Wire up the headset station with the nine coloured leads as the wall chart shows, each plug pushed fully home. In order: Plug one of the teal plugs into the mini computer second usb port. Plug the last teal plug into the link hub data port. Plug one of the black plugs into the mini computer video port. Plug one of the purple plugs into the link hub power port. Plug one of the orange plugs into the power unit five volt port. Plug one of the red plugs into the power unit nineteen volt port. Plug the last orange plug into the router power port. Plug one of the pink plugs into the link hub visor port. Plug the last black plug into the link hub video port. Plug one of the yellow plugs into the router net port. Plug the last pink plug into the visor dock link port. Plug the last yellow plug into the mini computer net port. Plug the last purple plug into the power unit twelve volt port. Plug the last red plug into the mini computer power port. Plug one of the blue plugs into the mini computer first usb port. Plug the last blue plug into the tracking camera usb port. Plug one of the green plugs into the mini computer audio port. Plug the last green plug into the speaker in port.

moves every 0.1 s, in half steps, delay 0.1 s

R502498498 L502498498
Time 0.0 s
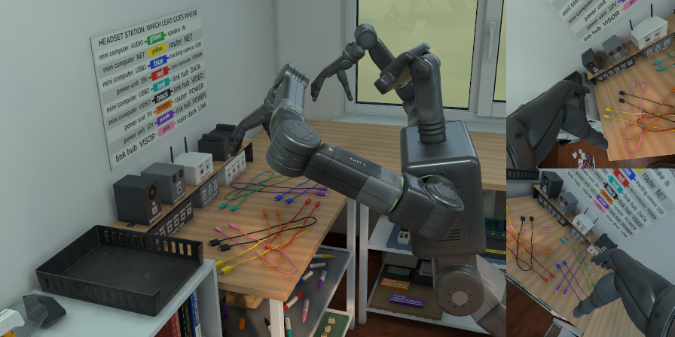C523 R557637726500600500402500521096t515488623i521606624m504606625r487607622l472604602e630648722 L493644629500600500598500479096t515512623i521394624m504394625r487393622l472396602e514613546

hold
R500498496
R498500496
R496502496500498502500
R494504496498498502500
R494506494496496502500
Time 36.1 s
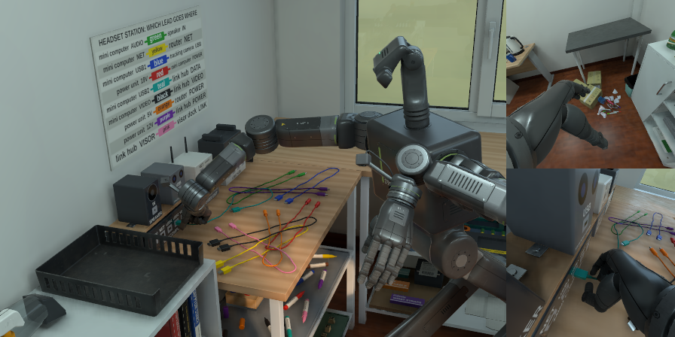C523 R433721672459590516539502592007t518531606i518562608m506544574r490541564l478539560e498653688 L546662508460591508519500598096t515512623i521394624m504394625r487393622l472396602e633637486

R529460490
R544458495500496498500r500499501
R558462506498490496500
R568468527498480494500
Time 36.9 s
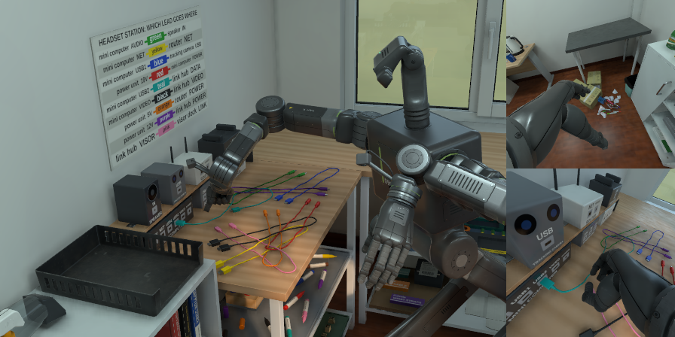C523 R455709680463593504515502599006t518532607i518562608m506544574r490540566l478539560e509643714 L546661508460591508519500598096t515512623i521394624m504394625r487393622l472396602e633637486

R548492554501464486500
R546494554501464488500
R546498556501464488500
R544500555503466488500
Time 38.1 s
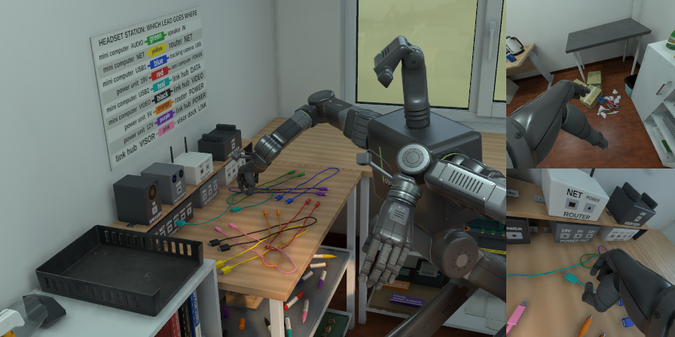C523 R481716713485599493457500590006t518532607i518562608m506544574r490540566l478539560e553651748 L547661508460591508519500598096t515512623i521394624m504394625r487393622l472396602e633637486

R502510504
hold
hold
hold
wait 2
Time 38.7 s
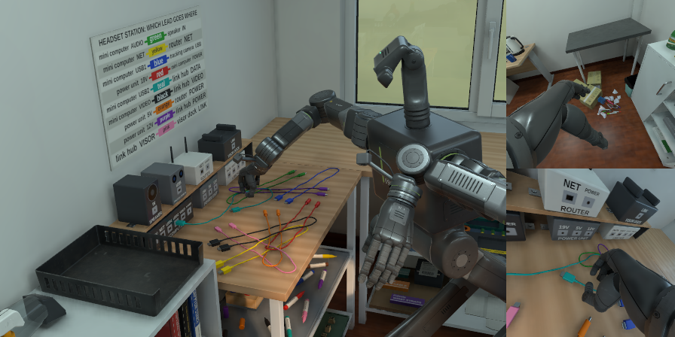C523 R481717713485599493458500591006t518532607i518562608m506544574r490540566l478539560e553651748 L546661508460591508519500598096t515512623i521394624m504394625r487393622l472396602e633637486

hold
R500498498
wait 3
R492510495
R484522493
R482536493500498500500
R484540495
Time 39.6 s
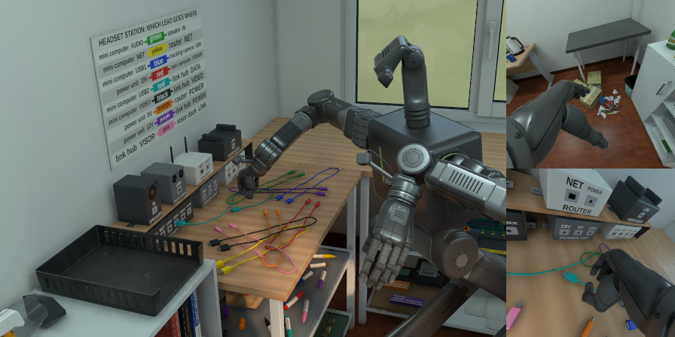C523 R479719712485599493458500591006t518532607i518562608m506544574r490540566l478539560e551651747 L546661508460591508519500598096t515512623i521394624m504394625r487393622l472396602e633637486

R490536495
R492528495
R494522496
R494520498
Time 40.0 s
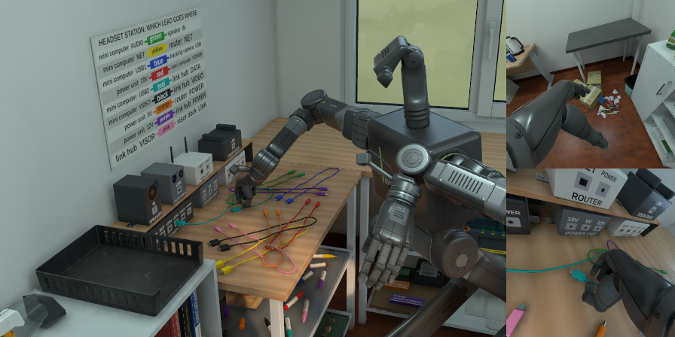C523 R477727711485599493457500590006t518532607i518562608m506544574r490540566l478539560e545650745 L546661508460591508519500598096t515512623i521394624m504394625r487393622l472396602e633637486

R496516498
R498512498
R500510498
R500508500
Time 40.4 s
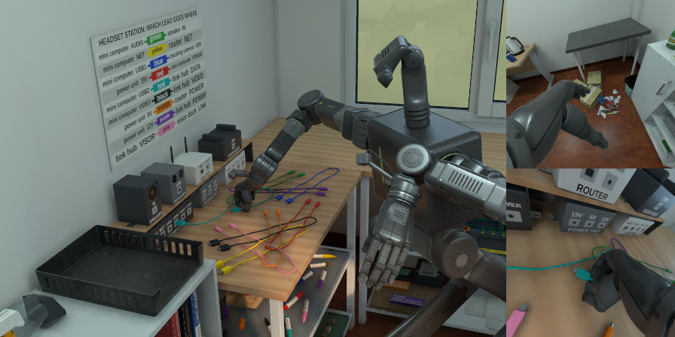C523 R476730711485599493457500590006t517532606i518562608m506544574r490540566l478539560e543650744 L546661508460591508519500598096t515512623i521394624m504394625r487393622l472396602e633637486

Ri500501500
hold
Rt500499501
hold
R500506502
R500504502
R500500502t500498502i499501501
R500498502t500504501i500496501
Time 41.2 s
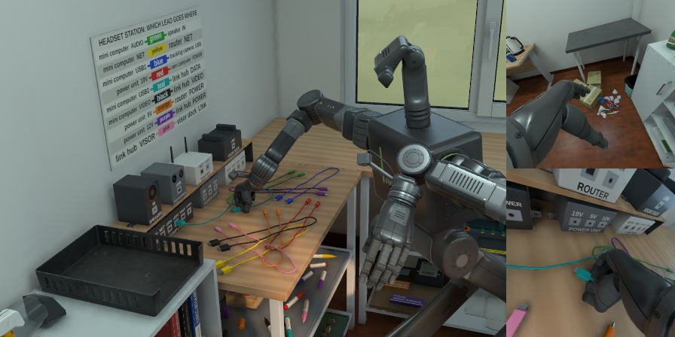C523 R476730711484599493457500590006t518532606i518562607m506544574r490540566l478539560e543650744 L547661508460591508519500598096t515512623i521394624m504394625r487393622l472396602e633637486

hold
Ri501495500
Ri501495500
Ri501495500
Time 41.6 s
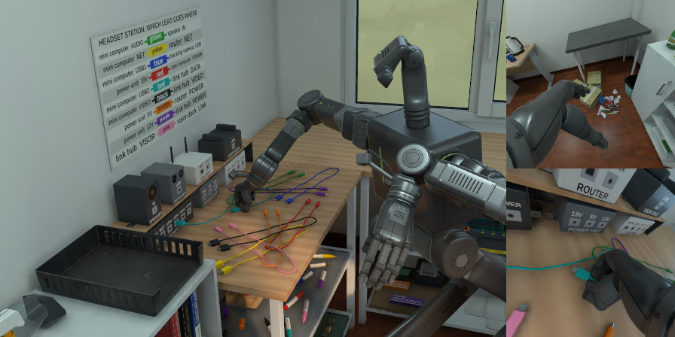C523 R476730711485599493457500590001t518535606i518559608m506544574r490540566l478539560e543650744 L546661508460591508519500598096t515512623i521394624m504394625r487393622l472396602e633637486

Rt501503497i501495497
Rt502516490i503484489m500500497r500500498l501501498
Rt504527481i506475480r500500497
Rt503521486i504481486m500500497l501500497
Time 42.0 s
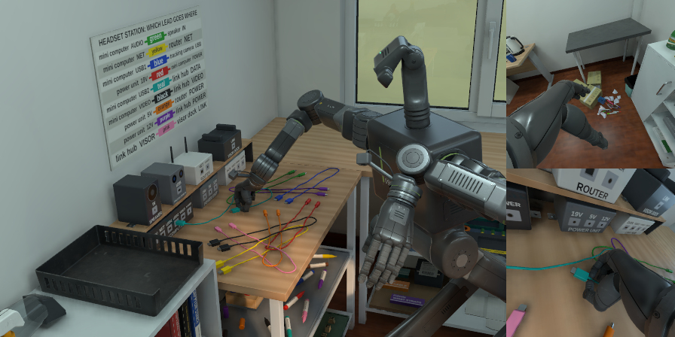C523 R476730711485599493457500590000t518538605i519554606m507544574r490540565l479539559e543650744 L546661508460591508519500598096t515512623i521394624m504394625r487393622l472396602e633637486

Rt502517490i503484490m500500497r500500497l501500497
Rt501513493i502488493m500500497r500500497
Ri502488494m500500497l500500498
Ri502487493m500500497r500500497l500500498
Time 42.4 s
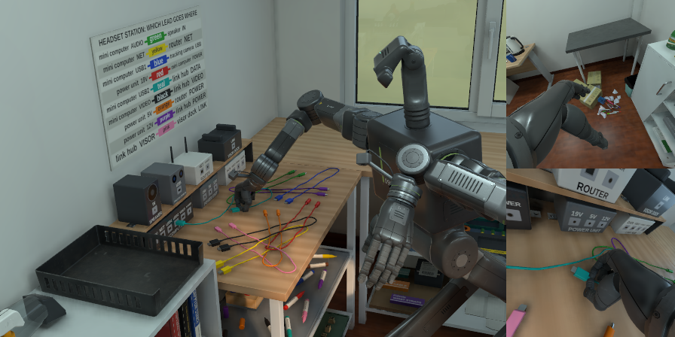C523 R476730711485599493457500590000t518539605i519553607m507544569r490540561l479540556e543650744 L546661508460591508519500598096t515512623i521394624m504394625r487393622l472396602e633637486

hold
R500494498t501514492i502487492m500500497r500501497l500501498
R500488498
R500476500m500500497r500501498l500501498
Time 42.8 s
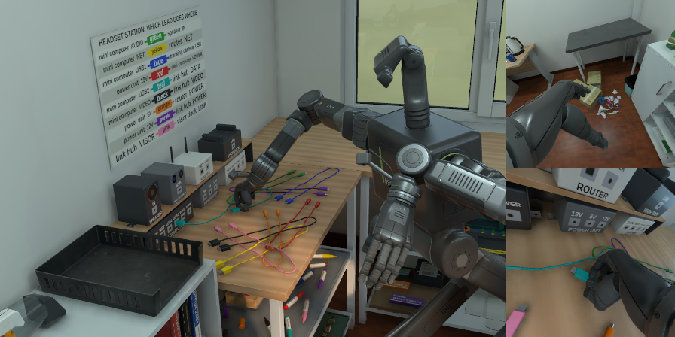C523 R476730711485599493457500590000t518538606i519553607m507544566r490540559l479540553e543650744 L546661508460591508519500598096t515512623i521394624m504394625r487393622l472396602e633637486

R502466502
R504454506500504500500
R507448513498508502500i503486491m500501499r500501499l500501499
R511446535498518504500
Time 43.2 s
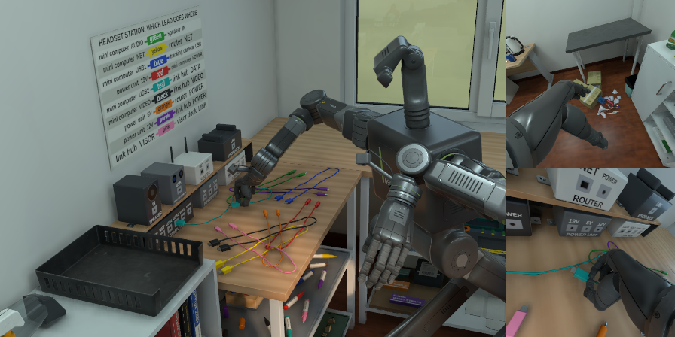C523 R476724712485599493458500591000t518539606i519553607m507544563r490541557l478541552e546650745 L546661508460591508519500598096t515512623i521394624m504394625r487393622l472396602e633637486

R518454555498526506500
R521470568497534508500e551512516
R521484570497536510500e545512513
R519496570499538510500e537510511
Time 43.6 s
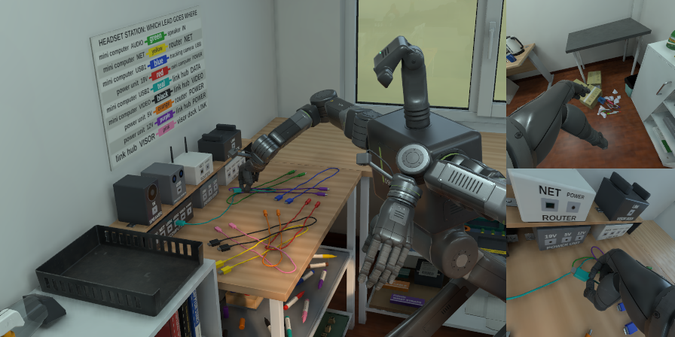C523 R480715723479598494476501597000t518538606i519553607m507545563r490542556l478542551e558652749 L546662508460591508519500598096t515512623i521394624m504394625r487393622l472396602e633638485

R515500567499538510500e527506508
R515508565499538508500e520506505
R511510565501538508500e514504505
R509514565501536508500e506502502
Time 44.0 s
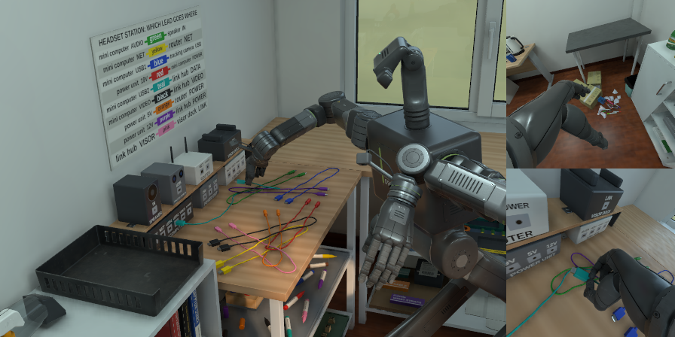C523 R482715735472596499499501600000t518538606i519553607m507545563r490542556l478542551e562653750 L546661508460591508519500598096t515512623i521394624m504394625r487393622l472396602e633637485

R505518567501536510500e502500502
R501524572503538510500e496500502
R494526576503536508500e484498497
R485530573504530506500e474496494
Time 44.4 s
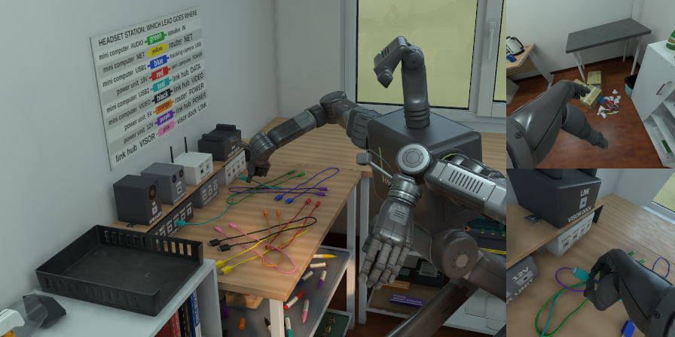C523 R483720751466594509527501596000t518538606i519553607m507545563r490542556l478542551e561653750 L546661508460591508519500598096t515512623i521394624m504394625r487393622l472396602e633637485

R475532564502522504500e465494491
R468528548502512502500t502518489i503484489r499501500
R470520532t503520486i505482486
R477508514t503523484i505479484
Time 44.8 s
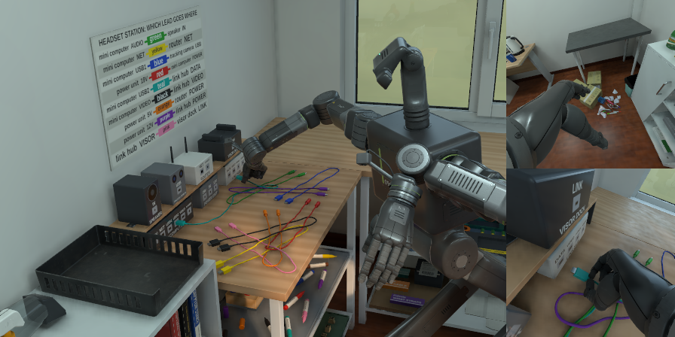C523 R478726763466593514539501592000t518539606i519553608m507545563r490542556l478542551e554652748 L546661508460591508519500598096t515512623i521394624m504394625r487393622l472396602e633638485

R487502507
R494498500t503521485i505480485r500501499
R498498500t503518489i504483489m500501499l500501499
Rt502515491i503486491
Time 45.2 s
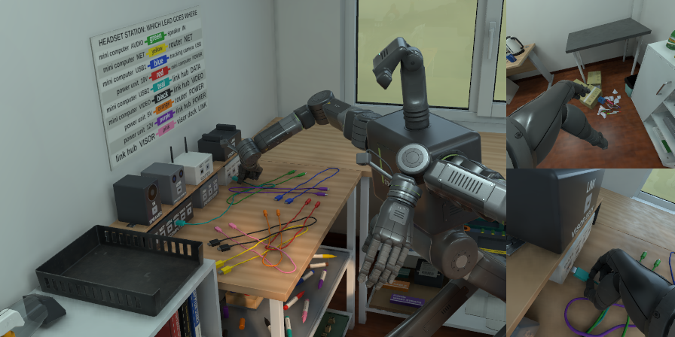C523 R475727765466593514539501592000t518539606i519553608m507545563r490543556l478542551e552652748 L546661508460591508519500598096t515512623i521394624m504394625r487393622l472396602e633638485

hold
Rm500499500l501499500
hold
hold
R500496500
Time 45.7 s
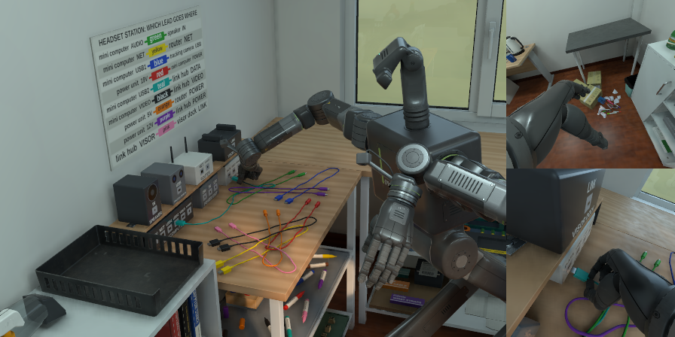C523 R475727765466593514539500592000t518539607i519553608m507545562r490543555l478542550e552652748 L546661508460591508519500598096t515512623i521394624m504394625r487393622l472396602e633638485

R498494500
R496494502
R494496502
R494498502
R494498502
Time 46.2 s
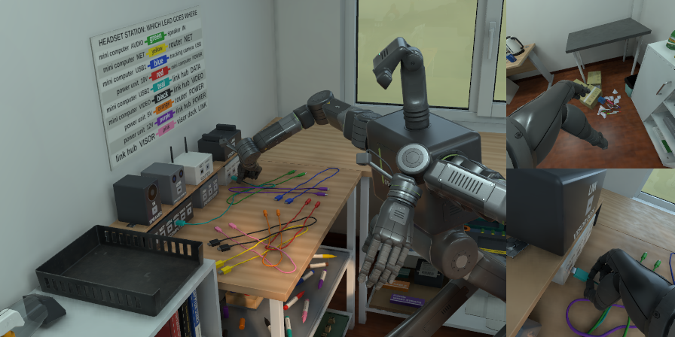C523 R474727765466593514539501592000t518539607i519553608m507545562r490543555l478542550e552652747 L546661508460591508519500598096t515512623i521394624m504394625r487393622l472396602e633638485

R494498502
R492496501
R492490501500500502500t503518488i504483488m500500501l500500501
R492484501t504521485i505481485
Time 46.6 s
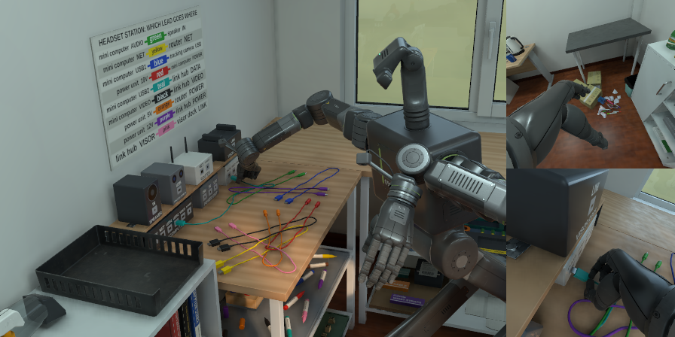C523 R474727766466593514539500592000t517539607i519553608m507545562r490543555l478542550e551652747 L546661508460591508519500598096t515512623i521394624m504394625r487393622l472396602e633638485

R492480501t504524482i505478482
R490476501t505526480i506476480
R490478499500500502500
R488478499502500504500i506476479
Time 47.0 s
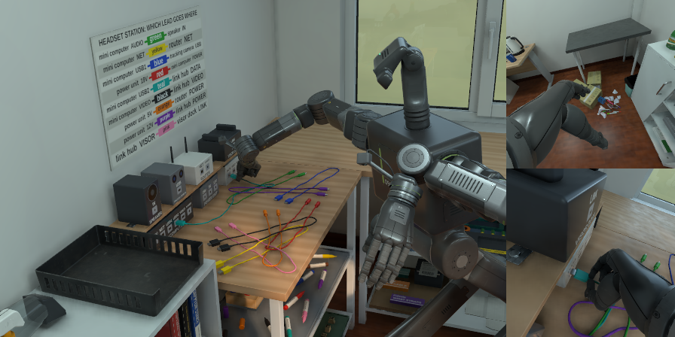C523 R474724766466593514540501592000t515539607i519553608m507545563r490544555l478542551e553652748 L546661508460591508519500598096t515512623i521394624m504394625r487393622l472396602e633638485

R488482499t508529476i507474475
Rt509530474i508473474
hold
hold
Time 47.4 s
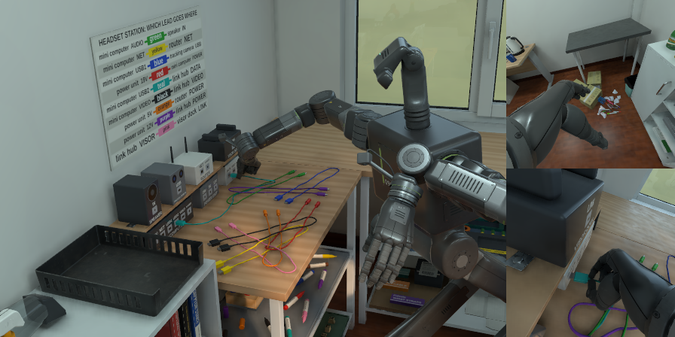C523 R474722766465592515540501592000t514540607i519554609m507545563r490544555l478542551e553652748 L547661508460591508519500598096t515512623i521394624m504394625r487393622l472396602e633638485

R494494498
R500496496
R504496494
R508498495500500500500
